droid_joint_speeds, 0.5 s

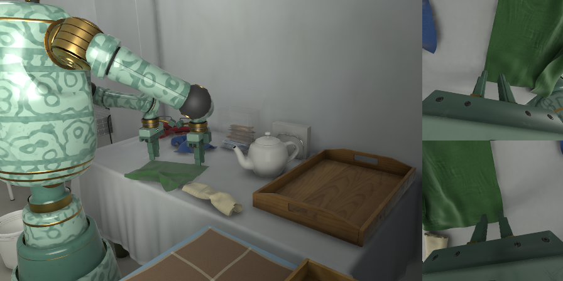R joints 58 34 -77 84 88 -94 -34, 478 -195 29, -1 1 -100, 93 38 -1, 24. L joints 56 8 -81 83 83 -105 39, 407 -12 33, 1 0 -100, -92 -38 -1, 24. Torso joints 346. Base. Camera -338 -1048 495, 68 66 -31, 68 -73 -5

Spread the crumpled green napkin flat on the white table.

[-0.04, -0.05, 0.00, -0.11, -0.07, 0.08, -0.08, 0.78, -0.05, -0.03, -0.01, -0.11, -0.08, 0.10, -0.08, 0.78, 0.000, 0.000, 0.000, 0.000]
